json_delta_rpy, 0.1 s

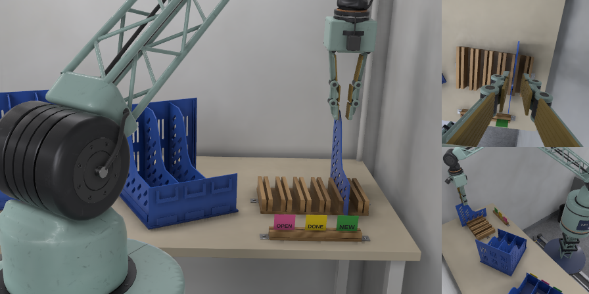R 35 -979 250, 0 0 -100, -82 -57 0, 24. Base. Camera -585 537 693, 52 -79 -33, -83 -56 3

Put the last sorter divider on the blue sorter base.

{"arm": {"position": {"x": -0.1, "y": 0.2, "z": -4.4}}}
